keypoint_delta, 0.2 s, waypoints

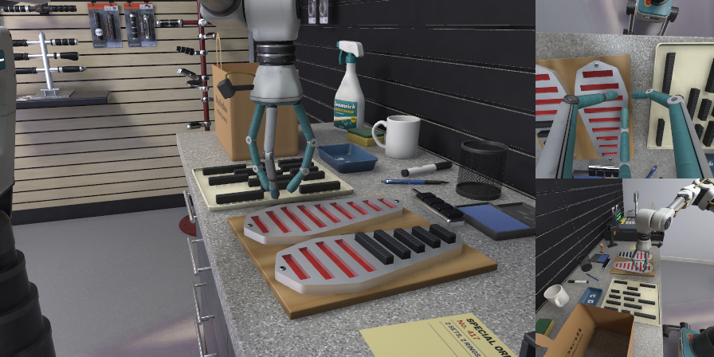R 14 262 706, 1 100 -1, 24 0 97, 31, tips 0 -22 199, 19 11 199, -19 11 199. Base. Camera 323, 0 33 94, 100 1 0

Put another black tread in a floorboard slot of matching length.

R458501551514500494482500505t500499501i500500500m500500500
